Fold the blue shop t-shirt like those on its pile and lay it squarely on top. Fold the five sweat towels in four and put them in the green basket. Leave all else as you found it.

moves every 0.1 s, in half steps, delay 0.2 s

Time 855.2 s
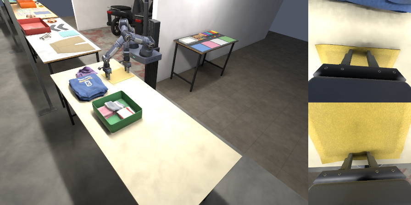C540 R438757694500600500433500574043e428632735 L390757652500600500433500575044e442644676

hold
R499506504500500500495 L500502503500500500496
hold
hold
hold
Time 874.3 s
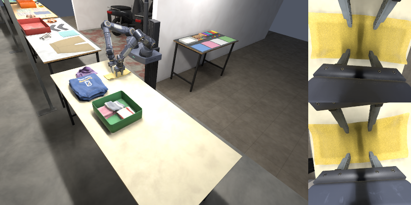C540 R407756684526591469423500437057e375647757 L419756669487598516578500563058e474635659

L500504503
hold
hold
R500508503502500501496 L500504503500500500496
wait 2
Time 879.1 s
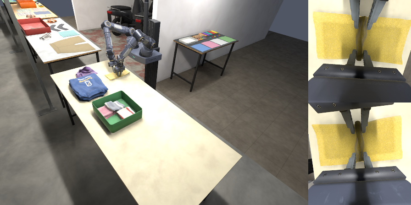C540 R407756684526591468422500437019e375648756 L418756669486598516578501563019e473636659

hold
R501508506502500501495 L503504502500500500495
hold
hold
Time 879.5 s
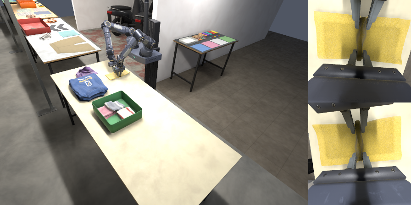C540 R406756684526591468422500437015e375648756 L418756669486598516578501563016e473636659

hold
R501508506500500500494 L503504502501500498494
hold
hold
hold
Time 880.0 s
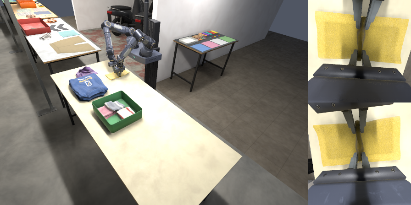C540 R406756684526591468422500437012e375648756 L418756669486598516578500563014e473636659

R501508506503500500495 L502504501498500499494
R501508506503500500504
R501508506502500501490
R501508506502498501495
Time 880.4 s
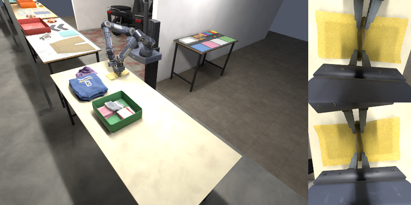C540 R406756684526591468422500437011e375648757 L418756669487598516578500563013e473636659

R501508506502498501495 L503504502500502500494
R501508506502500501494
R501508506502500501495 L503504502500500500500
R499508504503500500495
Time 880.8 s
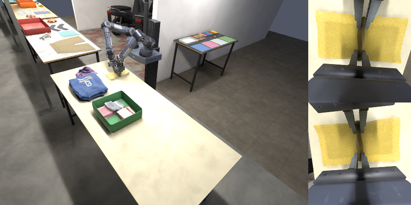C540 R407756684526591468422500437009e375648756 L418756669487598516578500563012e473636659

R499508504503500500495
hold
hold
hold
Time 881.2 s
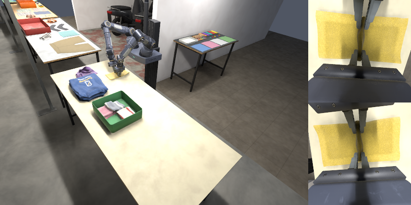C540 R406756684526591468422500437009e375648756 L418756669487598516578500563012e473636659

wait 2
R501502506 L503498502
R501494506 L503490502
R501482506500500500500 L503478502
R502466504 L502464501
R500454503e496478518 L500454503
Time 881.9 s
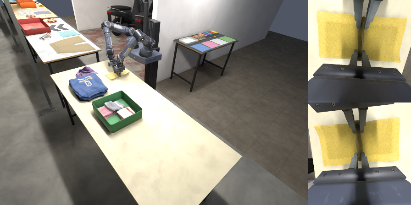C540 R406755684526591469422500437009e375647757 L419755669487598516578500563012e473635659

R500448503e498476519 L502448501
R500448503e501474518 L500448503
R500446503e504472518 L502446501
R500446503e504474518 L502446501
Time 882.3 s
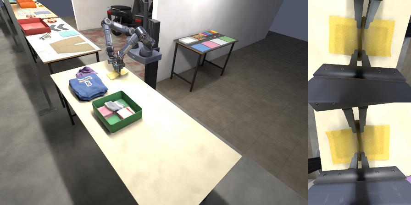C540 R406745684526591468422500437009e375642760 L419745669487598516578500563012e477629662

R500446503e504474518 L502444501
R500448503e504476518 L502446501
R500448503e505478517 L500448503
R500448503e505478517 L500448503
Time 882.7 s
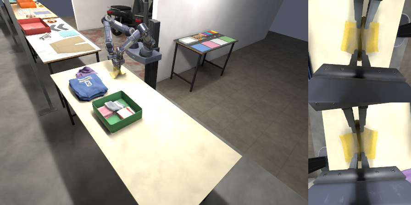C540 R407734684526591468422500437009e376636764 L419734669487598516578500563012e482623665

R500446503e506478518 L500446500
R502448501e506480515 L502446501
R502446501 L502446501
R500448503 L500448503
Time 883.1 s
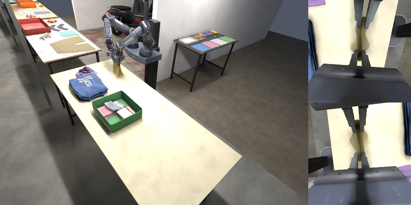C540 R406724684526591468422500437009e377630768 L419724669487598516578500563012e487618669

R500448503 L500448503
R499448502 L502446501
R500448503 L502446501
R500452503 L502452501
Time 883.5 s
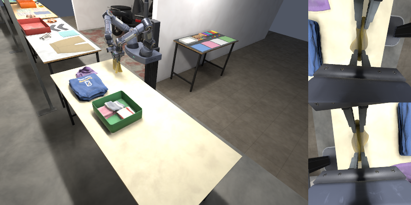C540 R406712684526591468422500437009e378625772 L419712669487598516578500563012e491613673

R500460503 L500458503
R500470503 L500470503
R500480503 L502480501
L502492501
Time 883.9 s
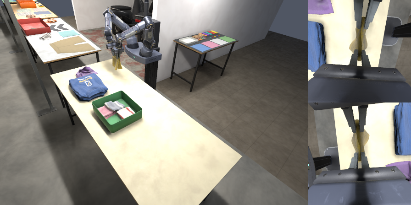C540 R406703684526591468422500437009e380622775 L419702669487598516578500563012e494610677

hold
R500498503
R500498503 L502498501
hold
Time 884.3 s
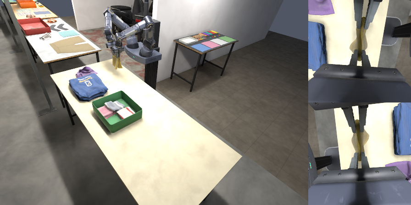C540 R406701684526591468422500437009e381621776 L419701669487598516578500563012e495609677

hold
hold
hold
hold
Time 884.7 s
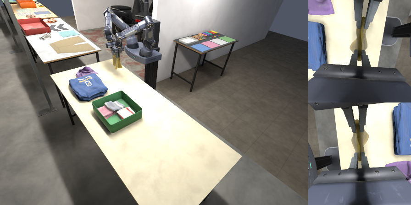C540 R406701684526591468422500437009e381621776 L419701669487598516578500563012e495609678

hold
hold
hold
hold
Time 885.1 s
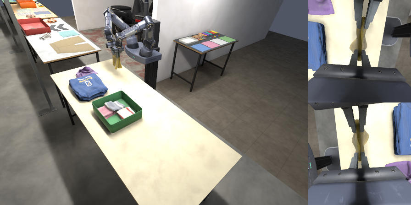C540 R406701684526591468422500437009e381621776 L419701669487598516578500563012e495609678

hold
hold
hold
hold
hold
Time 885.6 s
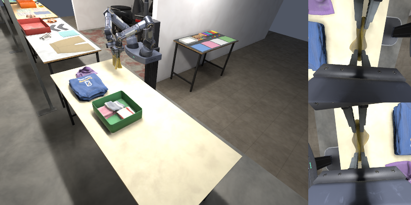C540 R406701684526591468422500437009e381621776 L419701669487598516578500563012e495609677

R497496508 L497496508
R489494514 L490492513
R479488524 L479488524
R471484533 L471484533
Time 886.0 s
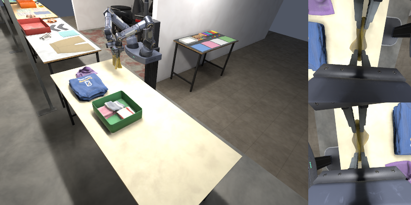C540 R406701684526591468422500437009e380621776 L418700669487598516578500563012e495609678

R462480541 L465480541
R458478546 L460478545
R456478549 L457476548
R458478546 L457476548
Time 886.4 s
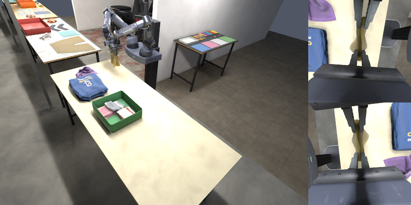C540 R399697691526591468422500437009e379619783 L411697676487598516578500563012e491609678

R462480541 L461478543
R467482538 L467482538
R478486528 L479488527
R486490517 L486490517
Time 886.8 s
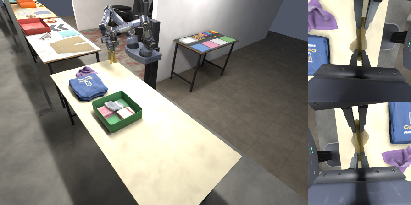C540 R390693700526591468422500437009e378617793 L402693685487598516578500563012e484609680

R494496508
L500498503
hold
hold
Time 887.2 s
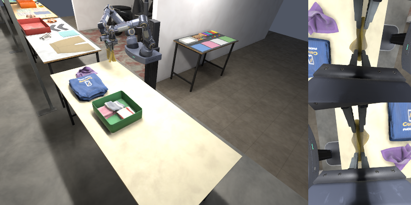C540 R387692703526591468422500437009e378616797 L399691688487598516578500563012e482609680

hold
B501503500
B502509500
B503516500
